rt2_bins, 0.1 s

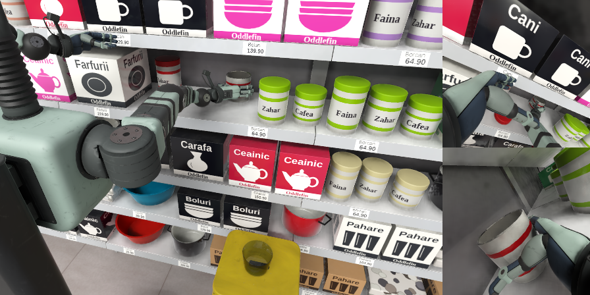R 805 -241 1085, 99 5 -12, 6 -100 1, 81, tips 13 -31 89, 18 110 90, 4 111 91, -10 111 88. L 455 70 1316, 41 -89 -18, -91 -41 -3, 81, tips 13 10 103, 18 -89 104, 3 -89 105, -11 -90 102. Camera -316 -512 1522, 80 24 -55, 29 -96 0

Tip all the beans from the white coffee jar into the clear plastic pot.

0 128 128 128 128 128 128 0 128 128 128 128 128 128 128 128 128 128 128 128 128 128 128 128 128 128 0 128 128 128 128 128 128 128 128 128 128 128 128
